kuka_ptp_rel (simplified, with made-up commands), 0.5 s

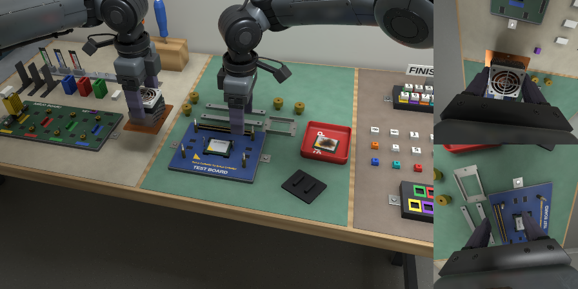R joints 22 15 -62 78 -63 -61 29, 318 -42 73, 0 0 -100, -100 0 0, 67. L joints -12 12 -14 102 -71 -81 -3, 276 161 117, 0 0 -100, 100 0 0, 68. Torso joints 775. Base. Camera -335 -205 608, 70 24 -67, 28 -96 -6

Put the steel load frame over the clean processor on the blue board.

R: PTP_REL {A1 5.05, A2 3.97, A3 0.77, A4 -9.43, A5 5.56, A6 9.80, A7 -11.58}
L: PTP_REL {A1 -0.05, A2 0.03, A3 0.03, A4 0.03, A5 -0.02, A6 0.01, A7 0.00}
L: GRIP(59.8)
